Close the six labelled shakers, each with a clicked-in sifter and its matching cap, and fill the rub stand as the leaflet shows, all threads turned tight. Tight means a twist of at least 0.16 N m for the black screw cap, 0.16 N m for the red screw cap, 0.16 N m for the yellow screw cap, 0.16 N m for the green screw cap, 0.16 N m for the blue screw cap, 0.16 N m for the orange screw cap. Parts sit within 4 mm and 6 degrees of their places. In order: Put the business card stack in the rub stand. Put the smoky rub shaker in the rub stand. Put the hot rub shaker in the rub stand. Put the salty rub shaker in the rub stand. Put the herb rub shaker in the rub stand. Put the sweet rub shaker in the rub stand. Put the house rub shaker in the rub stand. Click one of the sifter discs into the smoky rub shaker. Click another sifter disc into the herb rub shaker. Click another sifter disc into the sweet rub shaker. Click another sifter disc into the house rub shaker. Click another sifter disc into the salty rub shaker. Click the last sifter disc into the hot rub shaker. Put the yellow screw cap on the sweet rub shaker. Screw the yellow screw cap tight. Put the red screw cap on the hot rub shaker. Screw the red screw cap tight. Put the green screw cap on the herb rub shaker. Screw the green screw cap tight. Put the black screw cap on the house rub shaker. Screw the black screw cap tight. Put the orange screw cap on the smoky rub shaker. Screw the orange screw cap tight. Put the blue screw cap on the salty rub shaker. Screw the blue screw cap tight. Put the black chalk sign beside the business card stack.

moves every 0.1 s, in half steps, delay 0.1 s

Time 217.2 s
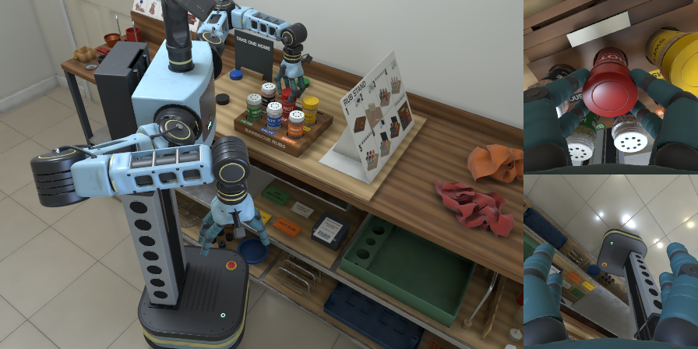C542 R490677396500600500403500477112t519434631i519566631m481566631r481434631e414630393 L532703587500600501544501410038t519526630i519472631m481472631r481527630e470650632

L497506501500634500500i501544476m501545476r501459478
L496506503500634500500i501544476m501545476r501459478
L496506503500632500500i501544476m501545476r501459478
L498506504500632500500i501544476m501545476r501459478
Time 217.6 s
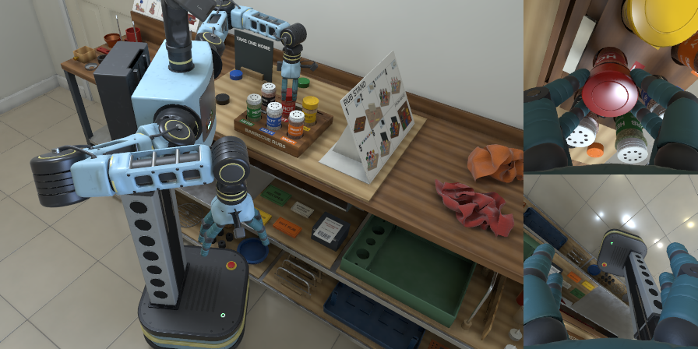C542 R490677396500600500403500477112t519434631i519566631m481566631r481434631e414630393 L531703587501600501465501406038t519526630i519472631m481472631r481527630e470650632

L498506504499634502500i501544476m501545476r501459478
L498506504499634502500i501544476m501545476r501459478
Re501500498 L498506504499634502500i501544476m501545476r501459478e497506501
L498506504500630500500i501544476m501545476r502459478
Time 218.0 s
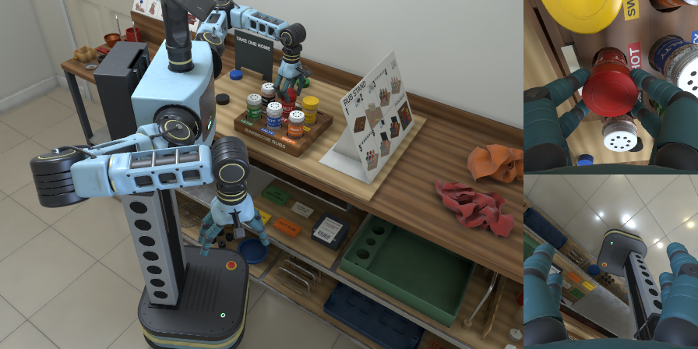C542 R490677396500600500403500477112t519434631i519566631m481566631r481434631e414630393 L531703587501600501417501445038t519526630i519472631m481472631r481527630e470650632

L501506503500616500500i501544476m501545476r502459478
L501506503500594500500i501544476m502545476r502459478
L501506503500562500500i502544476m502545476r502459478
Li502544476m502545476r502458478
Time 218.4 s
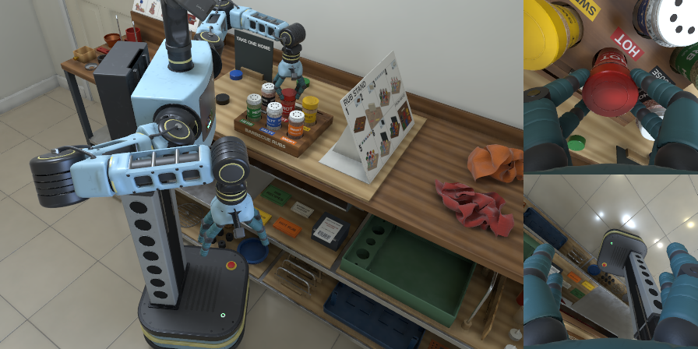C542 R490677396500600500403500477112t519434631i519566631m481566631r481434631e414630393 L531703587501600500400501502038t519526630i519472631m481472631r481527630e469650632

Li502544476m502545476r502458478
Li502544476m502545476r502459478
L501506503499502502500i502544476m502545476r502459478
Li502544476m502545476r502459478
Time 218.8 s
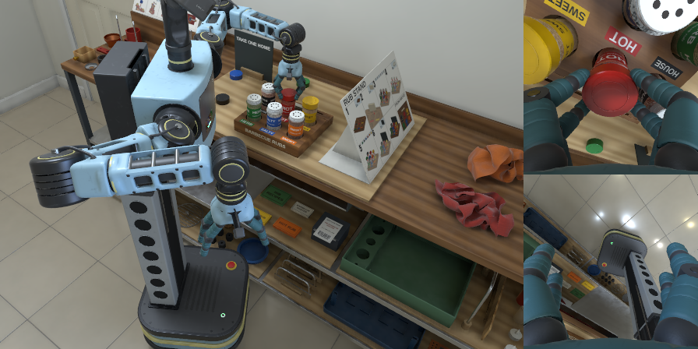C542 R490677396500600500403500477112t519434631i519566631m481566631r481434631e414630393 L531703587501600500401501511038t519526630i519472631m481472631r481527630e469650632

Li502544476m502545476r502459478
Li502544476m502545476r502458478
L499502502i502544476m502545476r502458478
L499500502t499478493i501535485m501536485r501467486
Lt500492498i501513497m501513497r501488497
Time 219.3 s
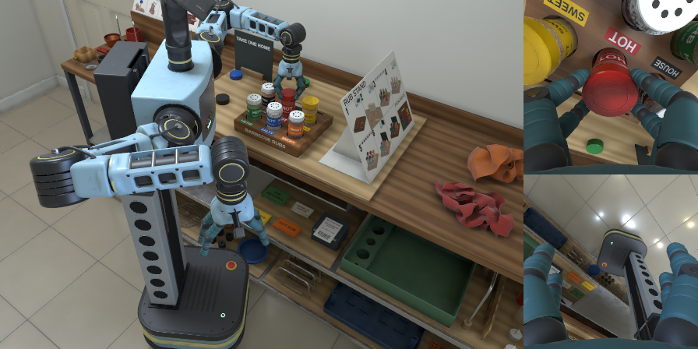C542 R490677396500600500403500477112t519434631i519566631m481566631r481434631e414630393 L531703587501600500401501511038t519526630i519472631m481472631r481527630e469650632

Lt500501500i500499500m500499500r500501500
L500500500t500503500i500497500m500497500r500503500
Lt500504500i500496500m500495500r500504500
Li500497500
Lt500502500i500497500
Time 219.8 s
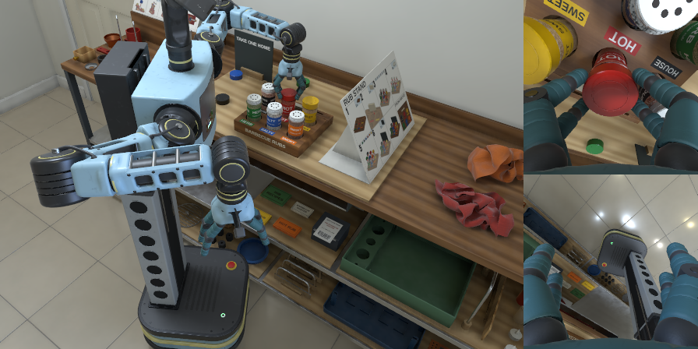C542 R490677396500600500403500477112t519434631i519566631m481566631r481434631e414630393 L531703587500600500401500511047t520531630i519468631m481467631r481532631e469650632

Lt500502500i500499500m500499500
L499498502500494500500t500501500
L497498501501460498500
L498498499501422498500t499501500r500501500
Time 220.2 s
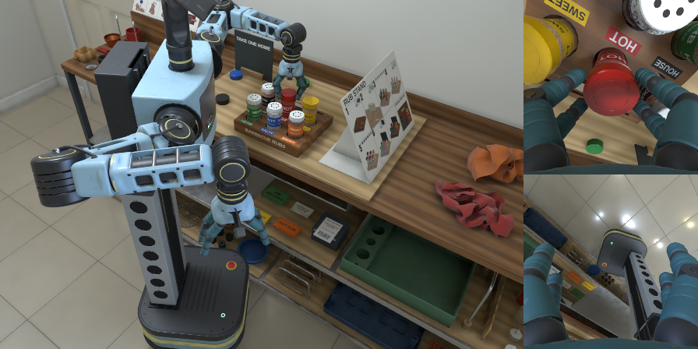C542 R490677396500600500403500477112t519434631i519566631m481566631r481434631e414630393 L531703587500600500400500507050t520532630i519467631m481466631r481532630e469650632

L498500499501390498500
L498500499500376500500r500502500
L498500499500370500500i500499500
L498500499500368500500
